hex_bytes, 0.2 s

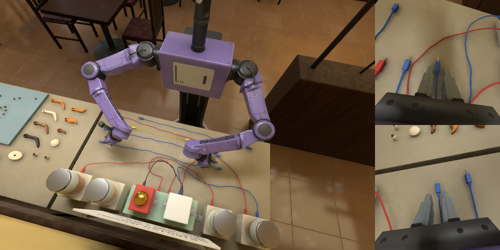R -418 934 395, -66 74 9, 18 4 98, 21. L 199 941 260, 66 73 -16, -19 -4 -98, 21. Base. Camera 993, 5 88 47, 100 -5 0

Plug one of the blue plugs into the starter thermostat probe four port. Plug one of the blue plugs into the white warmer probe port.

7F57F48227C384380CC5A7EA8167EE8538497E9C71800800800
